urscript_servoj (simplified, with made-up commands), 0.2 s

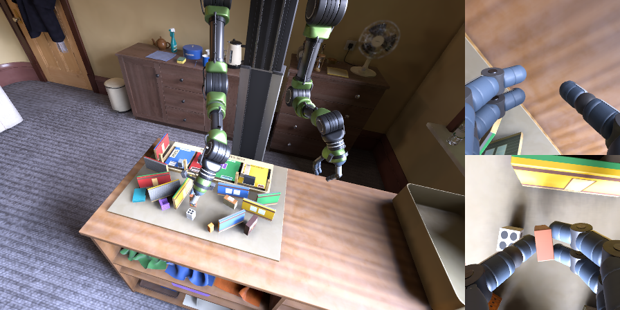R joints -21 31 50 -31 -51 -160, 670 -94 98, -1 -35 -94, -99 -11 6, 9, tips 0 -12 145, 12 14 147, -12 14 147. L joints 20 -6 115 -23 -76 -145, 435 396 181, 0 0 -100, 56 83 0, 30, tips 0 24 145, 12 -23 147, -12 -23 147. Torso joints 745. Base. Camera 1146 147 825, -72 -15 -68, -28 96 8
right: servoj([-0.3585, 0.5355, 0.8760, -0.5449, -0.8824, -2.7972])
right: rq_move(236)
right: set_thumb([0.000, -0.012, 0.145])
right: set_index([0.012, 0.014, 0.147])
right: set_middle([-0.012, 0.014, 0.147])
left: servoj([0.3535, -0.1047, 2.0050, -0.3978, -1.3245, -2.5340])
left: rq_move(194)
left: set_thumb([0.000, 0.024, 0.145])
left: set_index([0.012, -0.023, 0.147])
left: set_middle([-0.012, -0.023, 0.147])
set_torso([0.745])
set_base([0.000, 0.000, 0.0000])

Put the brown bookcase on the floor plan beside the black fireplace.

right: servoj([-0.3566, 0.5301, 0.8976, -0.5375, -0.8953, -2.8097])
right: rq_move(255)
right: set_thumb([0.000, -0.002, 0.141])
right: set_index([0.012, 0.006, 0.144])
right: set_middle([-0.012, 0.005, 0.144])
left: servoj([0.3545, -0.1036, 2.0135, -0.3963, -1.3326, -2.5386])
left: set_thumb([0.000, 0.024, 0.146])
set_torso([0.750])
set_base([0.000, 0.000, 0.0004])
